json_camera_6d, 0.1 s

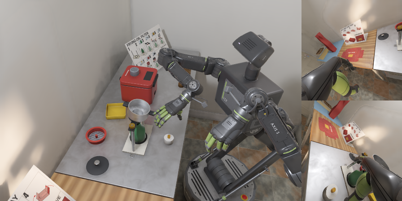R 97 115 1244, -25 78 58, -79 18 -59, 96, tips 15 -28 114, 21 121 115, 4 122 116, -13 122 112, -34 129 78. L 242 165 886, -1 77 64, 88 -30 37, 44, tips 15 -17 124, 23 -77 125, 6 -76 125, -10 -41 66, -22 -40 59. Base. Camera 1049, 0 -76 -65
{"right": {"position": [0.097, 0.115, 1.244], "rotation": [0.562, 0.603, -0.566, -0.788, 0.182, -0.588], "gripper": 0.096, "thumb": [0.015, -0.028, 0.114], "index": [0.021, 0.121, 0.115], "middle": [0.004, 0.122, 0.116], "ring": [-0.013, 0.122, 0.112], "little": [-0.034, 0.129, 0.078]}, "left": {"position": [0.242, 0.165, 0.886], "rotation": [-0.476, -0.566, 0.673, 0.879, -0.301, 0.368], "gripper": 0.044, "thumb": [0.015, -0.017, 0.124], "index": [0.023, -0.077, 0.125], "middle": [0.006, -0.076, 0.125], "ring": [-0.010, -0.041, 0.066], "little": [-0.022, -0.040, 0.059]}, "base": [0.000, 0.000, 0.000]}

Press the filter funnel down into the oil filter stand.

{"right": {"position": [0.100, 0.126, 1.257], "rotation": [0.569, 0.578, -0.585, -0.806, 0.253, -0.535], "gripper": 0.096, "thumb": [0.015, -0.028, 0.114], "index": [0.021, 0.121, 0.115], "middle": [0.004, 0.122, 0.116], "ring": [-0.013, 0.122, 0.112], "little": [-0.028, 0.097, 0.104]}, "left": {"position": [0.241, 0.165, 0.886], "rotation": [-0.476, -0.565, 0.674, 0.879, -0.303, 0.367], "gripper": 0.045, "thumb": [0.015, -0.017, 0.124], "index": [0.024, -0.077, 0.125], "middle": [0.006, -0.077, 0.125], "ring": [-0.010, -0.041, 0.066], "little": [-0.021, -0.040, 0.059]}, "base": [0.000, 0.000, -0.001]}
